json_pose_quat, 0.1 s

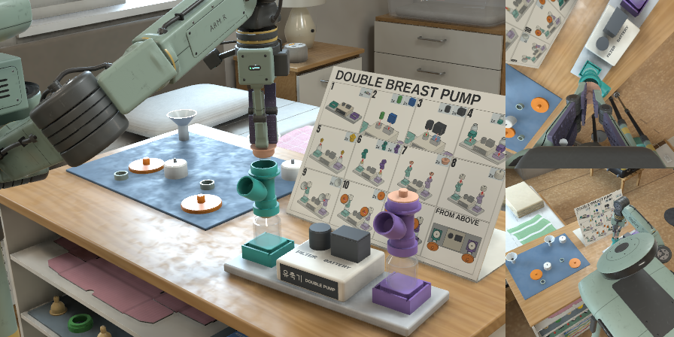R 511 -310 234, 0 0 -100, -79 -61 0, 10. Base. Camera -326 -1173 634, 64 68 -35, 71 -70 -5
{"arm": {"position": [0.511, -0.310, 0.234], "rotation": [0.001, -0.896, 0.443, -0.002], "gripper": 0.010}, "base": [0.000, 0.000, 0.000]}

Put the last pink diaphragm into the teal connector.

{"arm": {"position": [0.510, -0.311, 0.220], "gripper": 0.000}}
